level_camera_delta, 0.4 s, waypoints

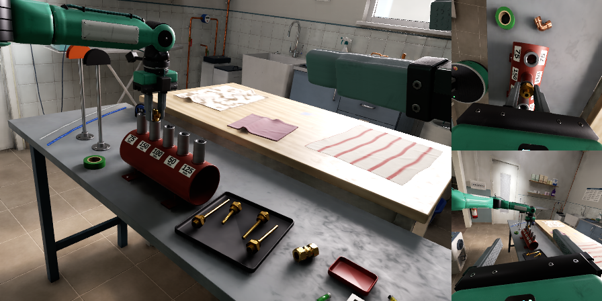R 114 9 237, -47 7 88, 82 -33 47, 110. L -165 301 889, 0 100 0, 69 0 73, 29. Camera 1291, 4 40 92, 99 -11 0

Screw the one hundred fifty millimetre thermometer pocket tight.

R500500500500500500500 L499501499500613500471
